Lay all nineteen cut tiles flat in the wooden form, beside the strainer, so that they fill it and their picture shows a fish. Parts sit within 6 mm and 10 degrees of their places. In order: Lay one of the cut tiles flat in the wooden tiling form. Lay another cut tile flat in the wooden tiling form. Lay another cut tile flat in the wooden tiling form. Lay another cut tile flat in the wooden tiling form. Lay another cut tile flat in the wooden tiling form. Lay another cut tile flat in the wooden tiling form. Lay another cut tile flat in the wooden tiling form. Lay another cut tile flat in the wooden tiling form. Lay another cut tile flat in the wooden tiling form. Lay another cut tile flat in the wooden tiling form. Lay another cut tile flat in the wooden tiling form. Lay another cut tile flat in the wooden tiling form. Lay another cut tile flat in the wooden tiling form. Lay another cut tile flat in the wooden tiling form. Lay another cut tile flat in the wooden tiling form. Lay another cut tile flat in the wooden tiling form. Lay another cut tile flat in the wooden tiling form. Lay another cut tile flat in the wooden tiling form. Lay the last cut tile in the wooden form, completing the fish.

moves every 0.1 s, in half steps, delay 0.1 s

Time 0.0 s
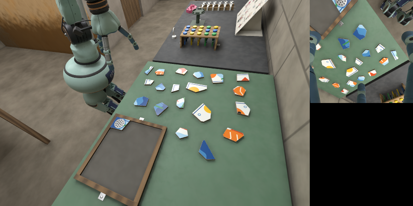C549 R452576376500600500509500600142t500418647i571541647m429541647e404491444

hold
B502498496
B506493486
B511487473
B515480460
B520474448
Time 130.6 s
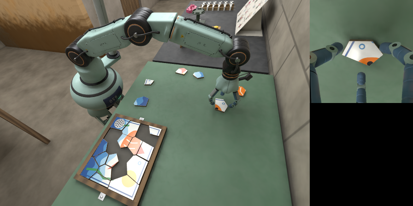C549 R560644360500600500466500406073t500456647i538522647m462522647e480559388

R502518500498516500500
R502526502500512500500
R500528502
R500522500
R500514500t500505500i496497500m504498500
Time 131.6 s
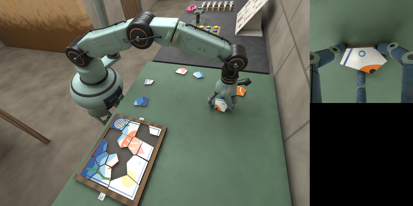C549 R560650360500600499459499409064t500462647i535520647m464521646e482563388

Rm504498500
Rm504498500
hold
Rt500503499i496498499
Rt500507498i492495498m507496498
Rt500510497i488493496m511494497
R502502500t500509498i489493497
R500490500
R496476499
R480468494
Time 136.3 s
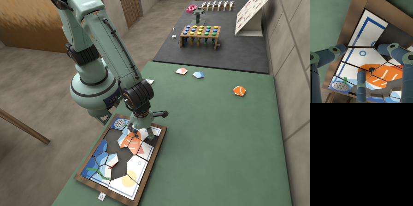C549 R467645331487599507457501410065t500461646i535521646m465521647e439519373

R516476507500498498500t500506500i495496500m505497500
R544478515498492492500t500511500i490493500m510494500
R573482528498488488500t500512500m510494500
R600486536497484486500t500510500i490494500m510494500
R615492543496480482500t500503500i496498499m505497499
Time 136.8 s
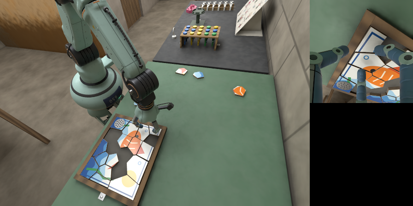C549 R477639334492599506462502408048t500469646i528516646m472517647e440517377

R622498544496480480500t500503500i497498500m504498500
R624500546496480480500t500502499i497498499m503498499
R622500546496480480500t500506498i493496498m507496497
R624500546494478481500t500501500i499499500m501499500
R624500546492480481500t500503500i496498499m504497499
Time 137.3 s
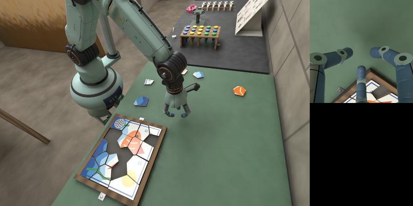C549 R510638346507600501480503402033t500475646i521512646m479512646e449520383

R622502546492480481500t500498502i503502502m497501502
R624502544492480481500t500498501m498501501
R624500544492480481500
R624500546492480479500
R624502546490480480500
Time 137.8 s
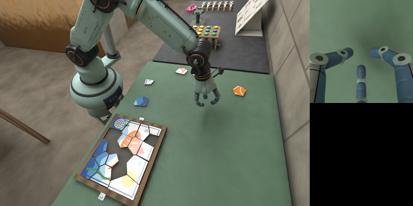C549 R544638358523597497499497400034t500475647i522513647m479512646e462530388

R624502546488480482500
R626504545488480482500
R626510545488480480500
R622514544486480481500
R608516539487484484500
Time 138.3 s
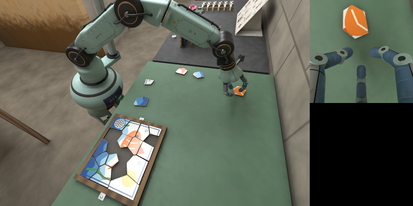C549 R579639371539592493517485403035t500474647i522513647m478512646e477547394

R590518532489488486500
R561516520494492489500
R533512511496494493500
R513504501
R504502499
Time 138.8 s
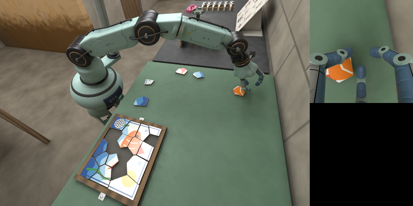C549 R599642378548587490525476406035t500474647i522513647m478512646e486567399

hold
hold
R502508498
R502516498
R502522498
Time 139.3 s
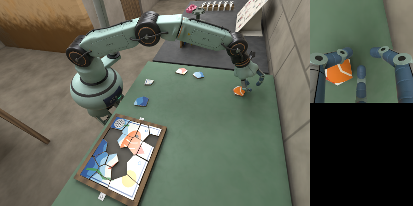C549 R600643378549587490525475406035t500474647i522513647m478512646e486568399

R502524498
R502518498
R500512498500502500500
R492506502
R482502504501500504500
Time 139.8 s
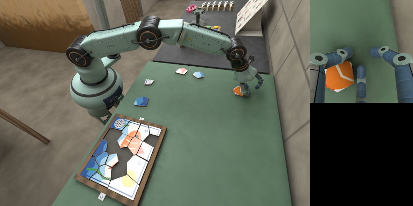C549 R600648377549587490524475406035t500474647i522513647m478512646e487571399

R465500507502500508500
R449500511502500512500
R437498513503500514500
R433500514503500514500
R435500514503500514500
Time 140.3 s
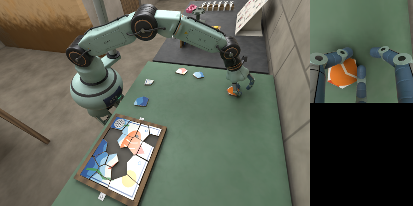C549 R589648380542590491526478406035t500475647i522513647m479513646e484559399

R441500512503500514500
R459500509502500510500
R477498505501500506500
R490490502501500504500
R496478501501502504500
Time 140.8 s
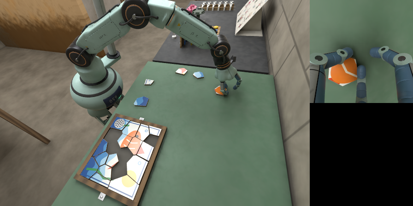C549 R576648383534594493528482406035t500474647i522513647m478513646e479548399

R496472501506512507500
R490476502511526512500t500494500i505503500m494503500
R480486504517546521500t500485500i513508500m486508500
R472496504521560530500
R472502504519564533500
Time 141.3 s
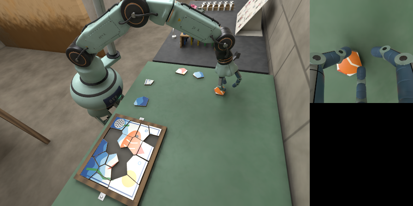C549 R573643383523597494509492401045t500469647i526515647m474515646e479548400

R474508503514558530500
R482506504506540521500t500499500
R490504502502522512500
hold
hold
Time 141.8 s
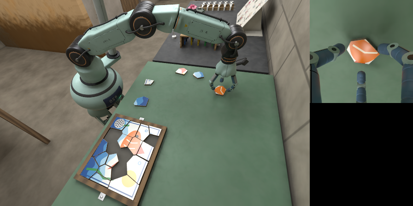C549 R566644384500600500466500406065t500460647i535521647m465520646e484559399

hold
R500508500500496500500
R498518500500492500500
R498526500500492500500
R500528500
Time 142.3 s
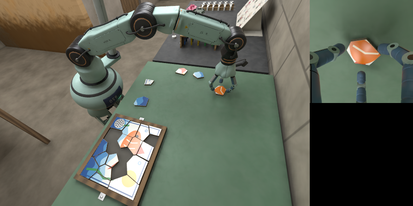C549 R566646384500600500469500405066t500460647i535521647m464520646e484559399

R500522500
R500514500t500505500i495497500m504498500
hold
Rt500505500
Rt500505500i495497500m504498500
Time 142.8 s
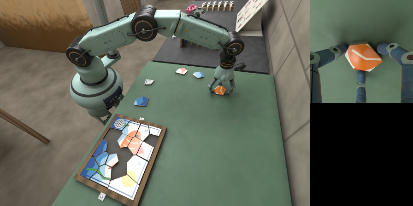C549 R566650384500600500470500405061t500463647i533519647m466520646e485561399

Rt500505500i495497500m504498500
Rt500505500m504498500
Rt500501499i498499499m501500500
Rt500504499i494496498m505497499
Rt500507497i489493496m509494497
Rt500510497i487492496m511493497
R500502500m511493497
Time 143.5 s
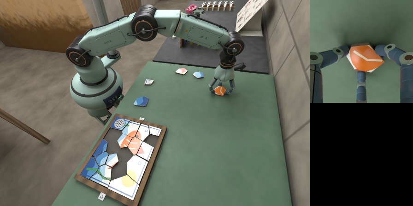C549 R566650384500600500470500404053t500468646i530518646m469518646e485561399

R500490500
R498476498i489493497
R483466489500494500500
R463464477502488498500m511494497
R436466458502480498500
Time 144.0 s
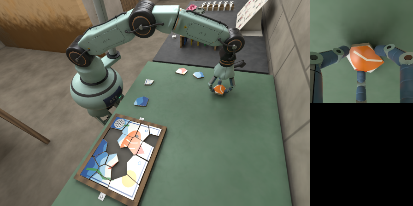C549 R564645383500600500473500404052t500468646i530518646m469517646e483557399

R412470441502474498500
R400480431502470498500
R393488428501466496500
R391494429501466496500
R391498429500466498500
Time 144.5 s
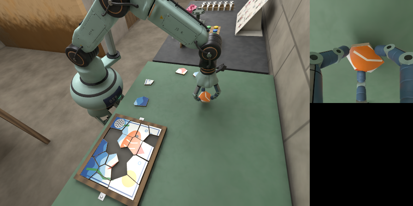C549 R538640366504600502501502400052t500468646i530517646m469518646e467534391

R393500428500466498500
R393500426500466498500
R391498429499466496500
R393500430499466496500
R393500428499466496500
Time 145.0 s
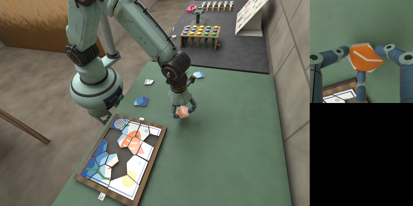C549 R508639346508600504532501405052t500468646i530517646m469518646e450521383

R393500426497466496500
R391500429497466496500
R391500429497466496500
R393500428497466496500
R393502426497464496500
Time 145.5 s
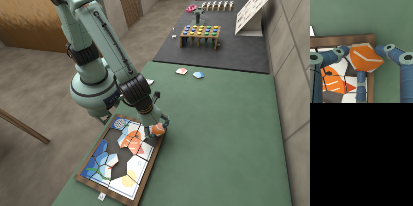C549 R479639327512599505560497420052t500468646i530517646m469518646e437517375

R391504429497466496500
R396508432497468496500
R405510436497470496500
R419510445497474496500
R448508464498482498500
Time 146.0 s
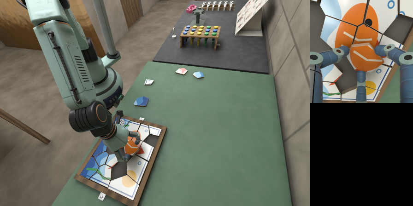C549 R451641309515599508581492442052t500468646i530517646m469518646e426518365

R474506483498490500500
R491502496
hold
R500500500
hold
hold
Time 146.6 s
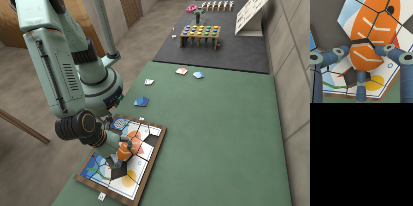C549 R445642305515599508585491448052t500468646i530517646m469518646e423520361

R498504502t500508498i489495497m510495497
R498508502t500507498i490495497
R498512502m509495497
R500514502m509495498
R500512500i491495498
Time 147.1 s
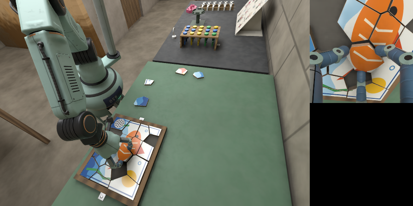C549 R445644306515599508585492448052t500468646i530518646m469518646e423520361

R500506498m509496498
R500502500t500506499
hold
R500500500
hold
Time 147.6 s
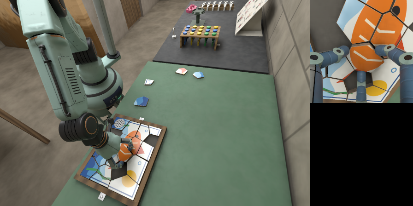C549 R445646306515599508585492448053t500468647i530518647m469518646e423521360

Rt500505498i493496498m506496498
R500500500t500502500i498499500m502499500
R500502500t500499500i501501500m499501500
Rt500497500i503502500m497502500
R500500500t500496500i504502500m496502500
R500492500m497502500
R500486502t500496500i502501500m501500500
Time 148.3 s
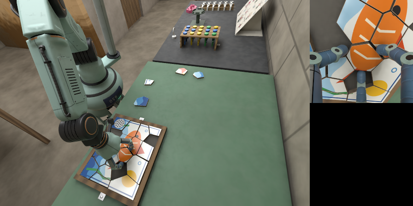C549 R445646305515599508585491448060t500464647i533520647m466520646e423521360

R501482506498496500500m501499500
R503480516498490500500t500493500i504502500m497502500
R511480541496476501500t500493500i505502500m495503500
R516484568492460502500
R522490594490446502500
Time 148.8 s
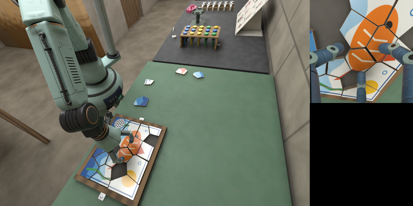C549 R447641312513599507591490460071t500456647i537522647m463522646e423517365

R525494609490436502500
R527496617491432504500
R527498617491432504500
R527500617493430506500
R527504617493432506500
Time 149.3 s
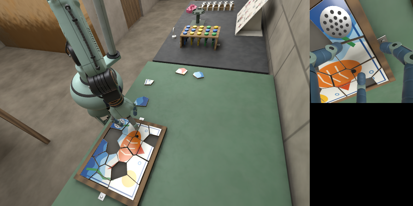C549 R453640342507600503597492521074t500455647i539522647m461523646e425507383

R528510617495432505500
R526514615497432505500
R524516603497438505500
R520516586499450504500
R514514556500468502500
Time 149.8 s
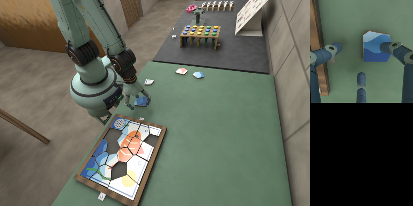C549 R460643372501600499567500575074t500455647i539522647m461523646e426503396

R508512527500484502500
R504506509
R501502504502498500500
hold
hold
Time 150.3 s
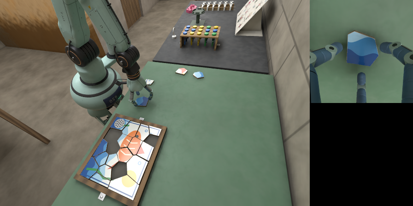C549 R461645378500600500557500582074t500455647i539522647m461523646e429504398

R498506500
R496514501
R498520498
R500522498
R500518500
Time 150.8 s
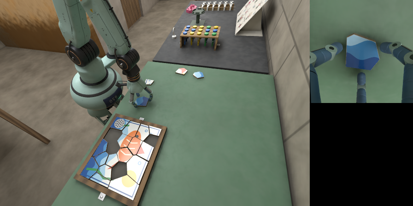C549 R461648378500600500557500582074t500455647i539522647m461523646e431505396

R500510500t500505500i495498500m504497500
hold
R500502500t500505500
Rt500506500i496497500m504498500
Rt500505500i495497500m500501500
